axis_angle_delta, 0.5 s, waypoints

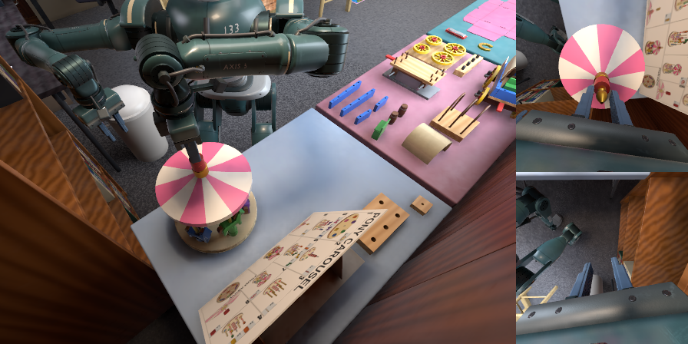R 317 -279 181, -1 1 -100, 84 -54 -2, 35. L 476 21 315, 0 0 -100, 91 42 0, 29. Base. Camera 813 203 750, -55 -7 -83, -8 100 -3

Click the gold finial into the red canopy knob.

right position: 0.0 0.0 0.0
left position: 0.0 0.0 3.5; rotation: -0.48 -0.82 -0.31 0.1
base: 0.0 0.0 0.0
